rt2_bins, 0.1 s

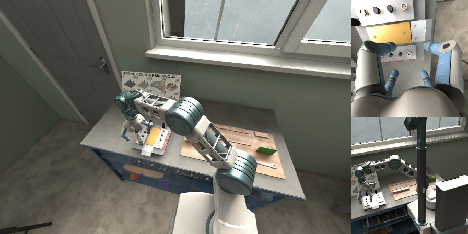R 380 490 99, 0 0 -100, -62 78 1, 96, tips 0 -55 158, 58 0 158, 0 60 158, -58 0 158. Base. Camera 17 182 727, 65 16 -74, 24 -97 0

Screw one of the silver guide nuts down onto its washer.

0 128 128 127 128 128 138 136 128 131 128 125 128 128 128 125 128 131 128 128 128 128 128
